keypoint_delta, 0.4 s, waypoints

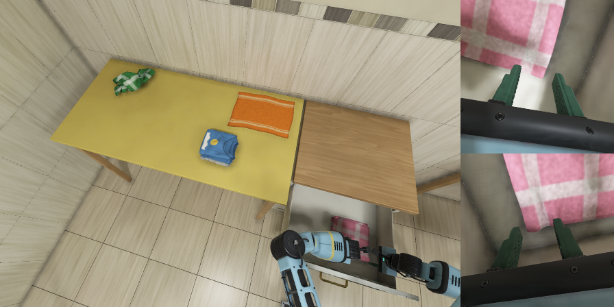R 694 1139 -31, -8 99 10, 25 -8 97, 46. L 539 1137 5, 24 97 0, -24 5 -97, 46. Base. Camera 1787, 0 90 43, 100 1 0

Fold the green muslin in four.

R500481500499500500499500500 L500479500501501500501501500 B500500500
